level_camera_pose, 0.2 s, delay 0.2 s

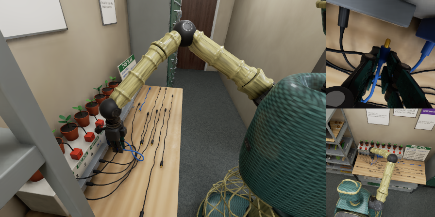R -200 574 505, 1 100 1, 13 -1 99, 14. Base. Camera 652, 2 55 83, 100 -3 0
R450644376501600501513499599014 B500500500

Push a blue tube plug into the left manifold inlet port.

R449645376500600500513499599000
